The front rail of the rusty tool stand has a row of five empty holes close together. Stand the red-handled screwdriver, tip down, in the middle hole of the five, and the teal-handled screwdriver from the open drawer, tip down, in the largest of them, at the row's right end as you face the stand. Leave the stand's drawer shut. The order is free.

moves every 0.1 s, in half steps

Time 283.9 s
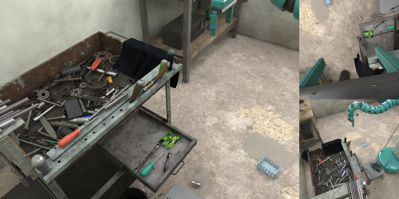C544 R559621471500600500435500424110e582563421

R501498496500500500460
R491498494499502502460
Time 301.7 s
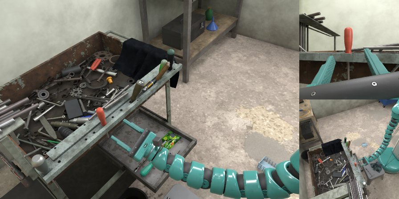C544 R457669389418462542553476582064e562698345

R518558511507486465500
R518560511507486465500
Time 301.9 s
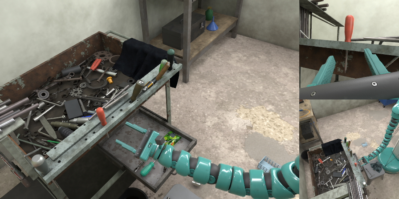C544 R459676390411472537545468583064e567700348

R518558511509484465500
R520560511509484465500
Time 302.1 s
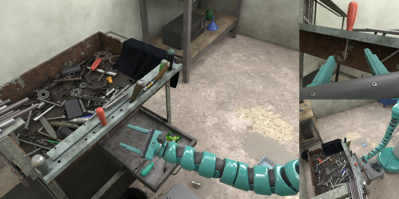C544 R461682392407483531535460585064e572702353

R521560514509484465500
R521562514507482465500
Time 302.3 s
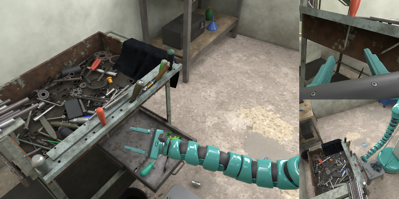C544 R463689393403494525525453585064e577702360

R521560514507480465500
R523562514509480465500
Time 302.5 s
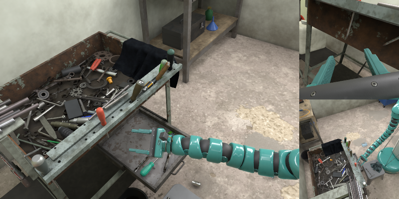C544 R465696395402506518512448585064e581701369

R525562515509480465500e532462589
R525564517509480465500e523456578
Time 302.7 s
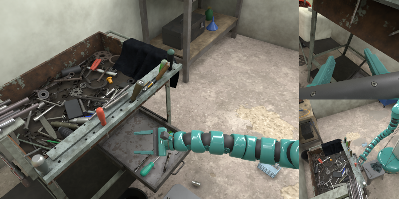C544 R468703397402518511499445583064e585697379

R524560521509480467500e512460563
R523560523509478467500e504470549
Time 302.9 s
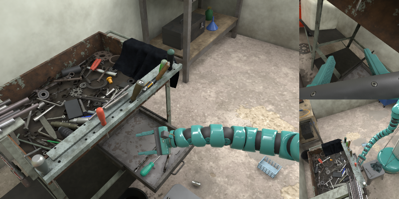C544 R470710399405529505486443581064e587693386

R524560525507478467500e495480536
R525560523507478467500e488484530
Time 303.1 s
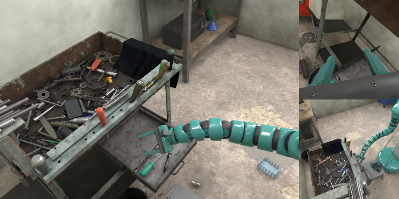C544 R473716402409540498473443578064e586691390

R525558523508476469500e482484528
R526556526508476469500e476482529
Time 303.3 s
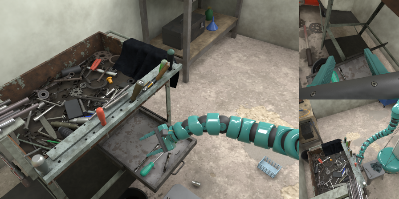C544 R475723405414550491460444573064e584689393

R530556528507478467500e470480527
R530554527507478467500
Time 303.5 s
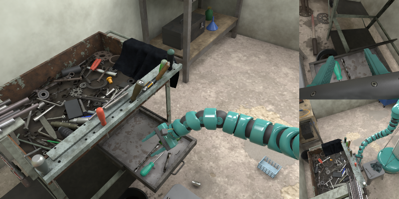C544 R478727407420558487451447569064e582687396

R529548524508480471500
R524536519506484479500
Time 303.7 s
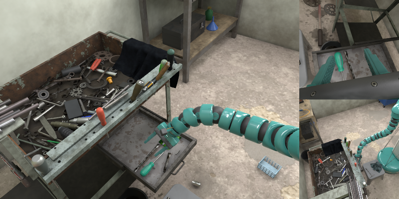C544 R482734410429568482438452562064e578685398

R515522512502490484500
R507508504502494492500
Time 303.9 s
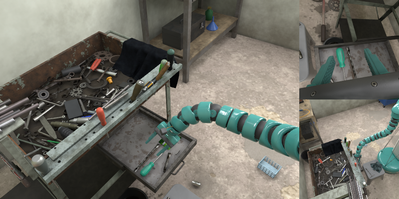C544 R483736411432571480434454560064e576684399

R504504499
hold
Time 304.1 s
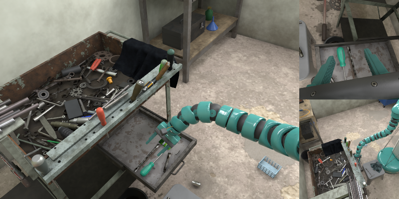C544 R483736411433571480434454560064e576684399

hold
hold
R501502498
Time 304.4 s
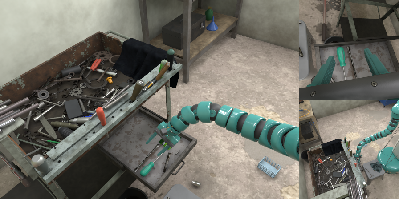C544 R483736412433571480434454560064e576684399

R501512498e498510501
R501528498e496524499
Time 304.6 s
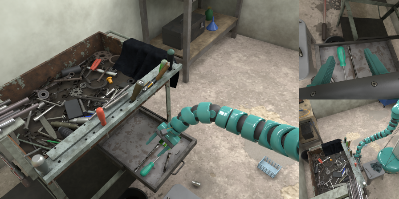C544 R483738412433571480434454560064e576685399

R501542498e498540499
R501552498e496552499
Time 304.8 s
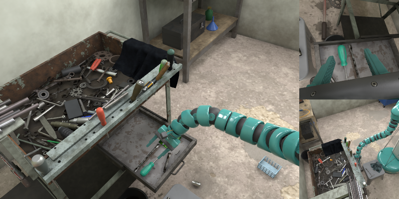C544 R483744412433571480434454560064e575688399

R501548498e496552499
R501544498e498548499
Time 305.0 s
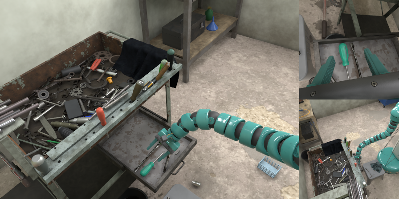C544 R483749411433571480434454560064e575694399

R500546500e498548499
R501546498e498548499
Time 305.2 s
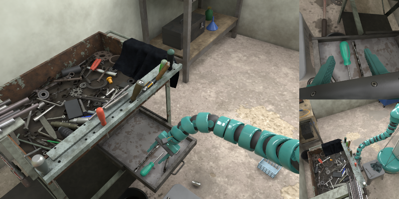C544 R483754411433571480434455560064e575699399

R501542498e498546499
R501542498e498546499
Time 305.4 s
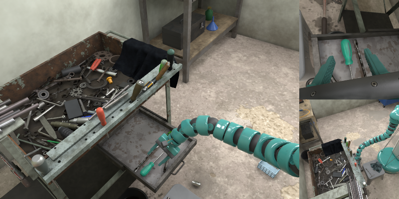C544 R483758411433571480434454560064e575704399

R500538500e499546502
R501526498e499538502
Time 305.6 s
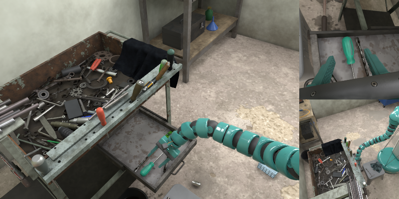C544 R483763411433571480434454560064e575709399

R501510498
hold
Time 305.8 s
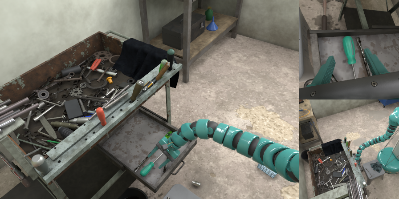C544 R483763411433571480434454560064e576711399

R500498500
hold
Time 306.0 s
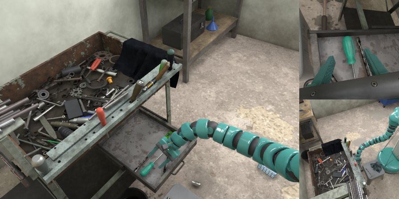C544 R483764411433571480434454560064e576711399

R500500500
hold
R495504497500500500494
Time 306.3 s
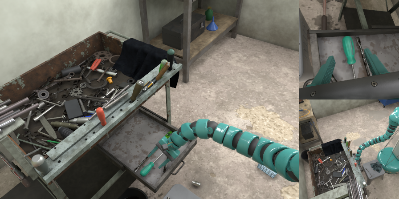C544 R483764411433571480434454560064e576711399

R487512493
R473524485
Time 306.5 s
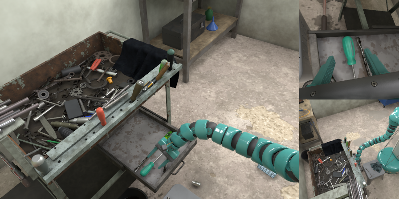C544 R482764411433571480434455560064e574711398

R459536477
R456540478501502498494
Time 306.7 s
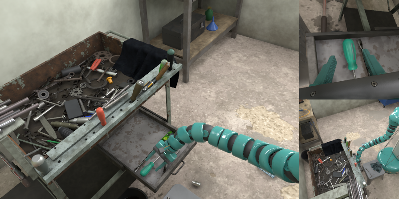C544 R478769409433571479434455560058e569712396

R464538486502502499500
R475534493502502501494
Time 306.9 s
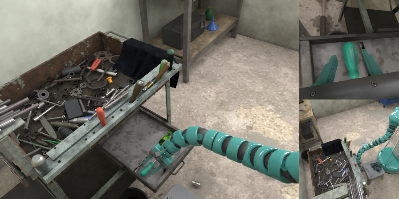C544 R474774407433572480434455560052e563712393

R483524502
R493522504501500498496
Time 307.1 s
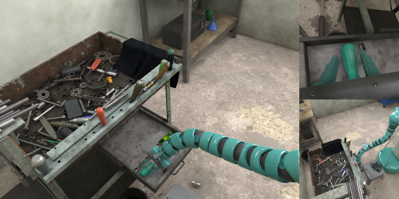C544 R472777407433571480434455560046e560712392

R495512505
R494506500
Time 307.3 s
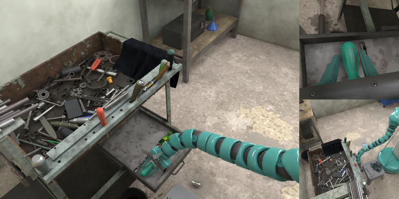C544 R471778408433572480434455560042e558711392

hold
hold
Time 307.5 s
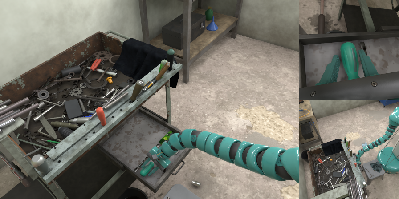C544 R471778408433572480434455560042e557711392

hold
R500502500502500501494
hold
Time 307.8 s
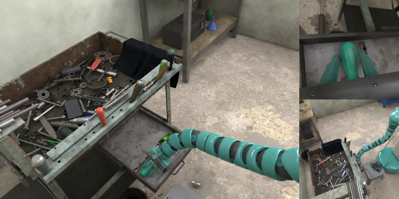C544 R471778408434572480433455560042e557711392

hold
hold
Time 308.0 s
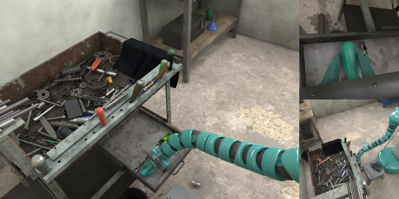C544 R471779408434572480433455560036e557711392

R501500498500502500494
hold
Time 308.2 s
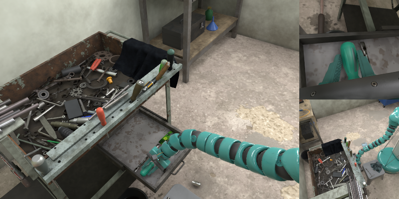C544 R471779408433572480434455560034e557711392

R501500498
hold
R500500500500500500494
hold
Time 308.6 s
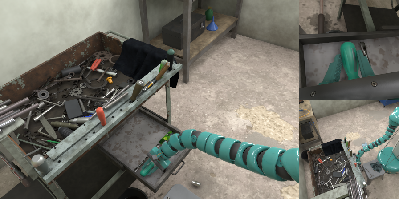C544 R471779408433572480434455560034e557712392

hold
R502492499
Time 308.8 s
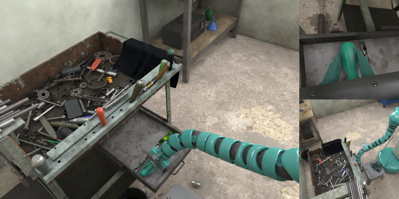C544 R471779408433572480434455560034e557711392

R505478497
R509452496499502504500
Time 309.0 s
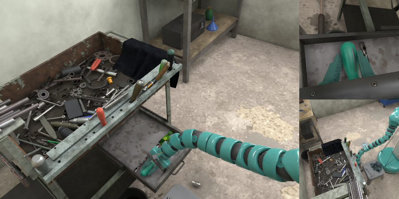C544 R471778408433572480434455560034e559712392

R510430492500502508500
R511412490496506514500
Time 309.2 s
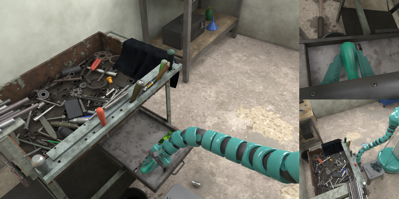C544 R472772408432571481435454561034e565712393

R503398488492512521500
R499396489490516529500
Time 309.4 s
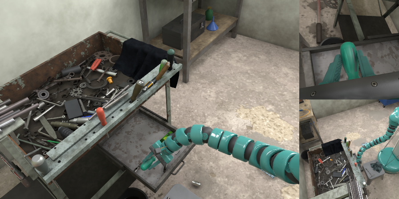C544 R473762407428567483440452564034e572712395

R492394490491518533500
R490392491490520537500
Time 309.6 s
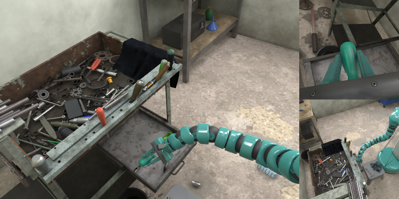C544 R473749406418556487452447570034e578712396

R492392492488518536500
R493392496488520536500
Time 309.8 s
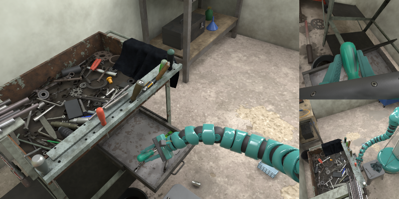C544 R472741405413548490461445574034e583712396

R492390498491520535500
R495390495491520535500
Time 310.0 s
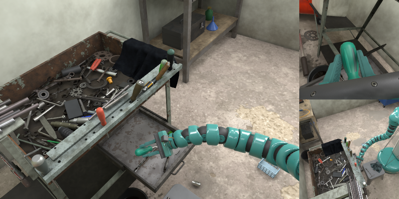C544 R471727404406534496476444579034e586710396

R495392497491520535500
R494394492491520535500
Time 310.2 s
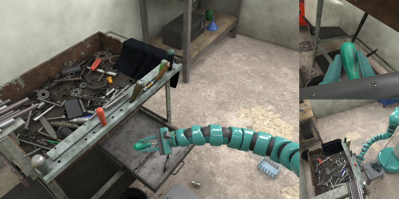C544 R471715404403523502489444582034e588708397

R496400491491518533500
R498398493491518533500
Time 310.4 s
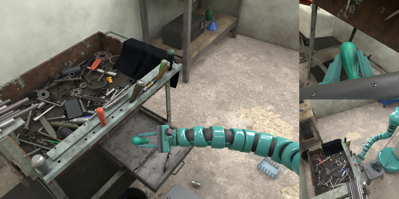C544 R470705403401512508501447585034e588709394

R497396497491518533500
R497394497493520535500
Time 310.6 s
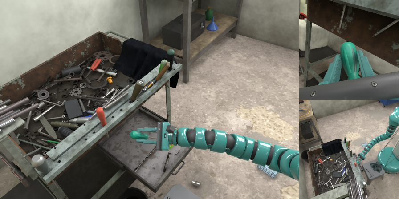C544 R470695402401500514512450586034e585715387

R498394499491520535500
R501390498491520535500
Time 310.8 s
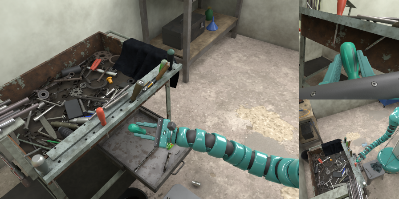C544 R470684402403489522524456586034e579718378

R502390499491522533500
R501396496491522533500
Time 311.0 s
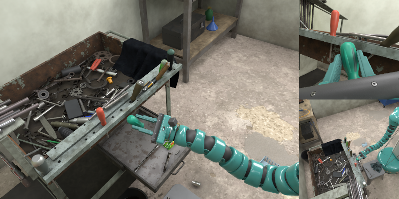C544 R470672403407478529536462585034e572718368

R502396494491522533500
R502398492491520533500
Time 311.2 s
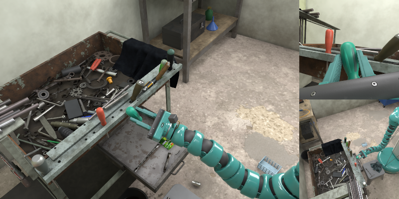C544 R470661402413469537546470583034e565715357

R502400494491520533500
R502406494492518531500
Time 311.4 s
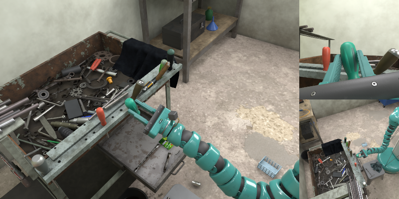C544 R470651402420460545555479581034e558709347

R503414495492518529500
R503418497493516525500
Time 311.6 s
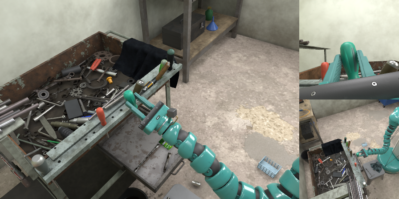C544 R470643402426455550561486578034e553701339

R491418502494512521500
R482414514497512520500
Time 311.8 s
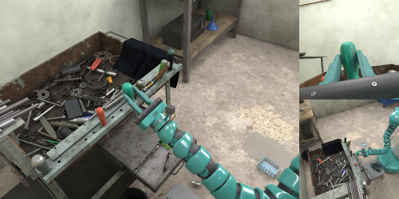C544 R470633402435449556567495574034e550692335

R464430528498506514500
R452454539
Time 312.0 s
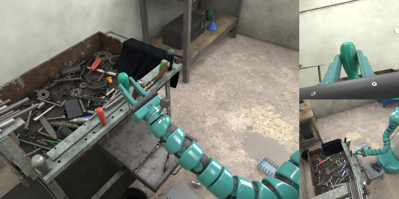C544 R468626404439446558570499572034e547683338

R452494541
R461514531500498500500e478514558
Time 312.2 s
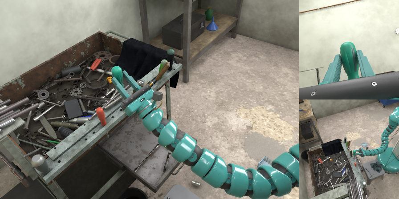C544 R461622409440445559570500572034e544681346

R474530520
R487522511
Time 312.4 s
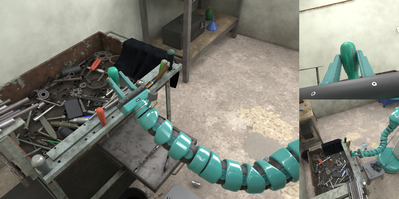C544 R458625412440445558569500572034e542683350

R497514503
hold
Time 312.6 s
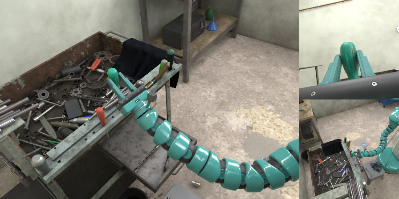C544 R458627413440446558569500572034e542684351

hold
R501498498
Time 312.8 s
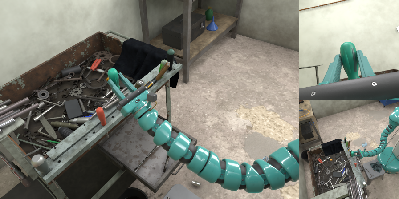C544 R458627413439446558569500572034e542684351

hold
R501500498
R499502498
